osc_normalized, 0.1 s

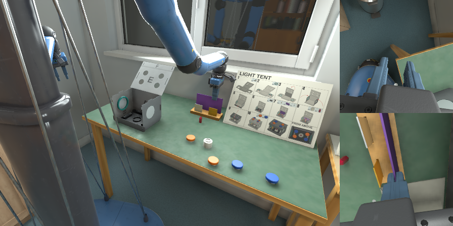R 588 -461 111, 0 0 -100, 94 -35 1, 2. L 392 347 230, 28 12 -95, 69 -71 12, 30. Base. Camera -435 -394 528, 87 17 -47, 20 -98 2

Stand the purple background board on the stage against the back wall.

[0.001, -0.001, 0.066, 0.000, 0.000, 0.000, 1.00, 0.000, 0.000, 0.000, 0.000, 0.000, 0.000, 0.37, 0.000, 0.000, 0.000]
